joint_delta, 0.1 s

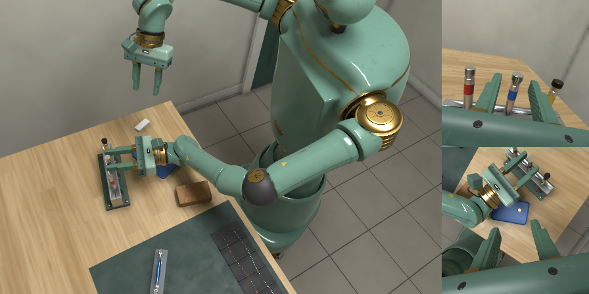R joints 110 29 -82 88 -114 99 -26, 571 -79 271, 19 29 -94, 83 -56 0, 44. L joints 82 11 -108 74 133 76 97, 703 15 110, 99 -12 -1, -12 -99 1, 40. Torso joints 270. Camera 675 586 946, -28 -52 -81, -94 33 11

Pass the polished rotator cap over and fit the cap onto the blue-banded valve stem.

R500500500500500500500500 L500502501506500503497500
